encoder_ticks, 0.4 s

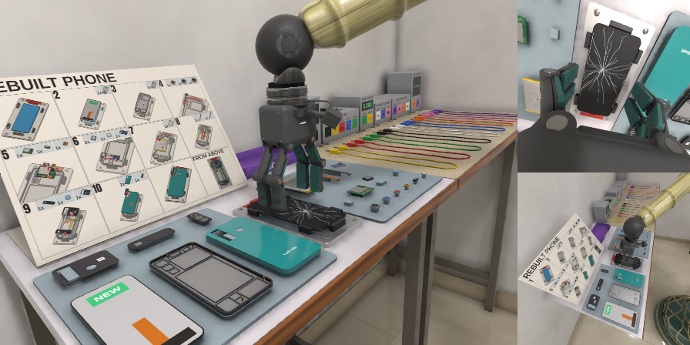R joints 138 28 44 102 -50 -68 50, 727 -122 929, 0 0 -100, 2 100 0, 87. Torso joints 442. Camera 370 319 1140, 67 -69 -29, -73 -68 -7
3616,2366,2543,3210,1475,1279,2614,87,442

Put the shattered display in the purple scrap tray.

3615,2366,2539,3217,1472,1286,2618,87,442
